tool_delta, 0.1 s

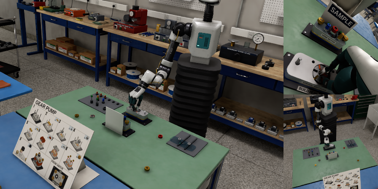R 36 834 1563, -4 100 -7, -70 -7 -71, 9, tips 15 29 124, 16 62 126, 6 43 73, -10 42 64, -21 39 59. Base. Camera 905, 4 43 90, 100 -9 0

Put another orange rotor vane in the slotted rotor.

R500500499500500500502t500497500i500500499m500500501r500500501l500500500 B500500500
